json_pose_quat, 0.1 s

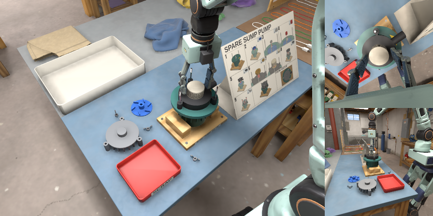R 489 -62 198, 1 0 -100, -22 -97 -1, 75. Base. Camera 65 292 724, 57 -30 -76, -50 -87 -3
{"arm": {"position": [0.489, -0.062, 0.198], "rotation": [0.003, -0.994, 0.113, -0.006], "gripper": 0.075}, "base": [0.000, 0.000, 0.000]}

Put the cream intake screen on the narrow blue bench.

{"arm": {"position": [0.489, -0.063, 0.198], "rotation": [0.002, -0.994, 0.113, -0.005], "gripper": 0.050}}
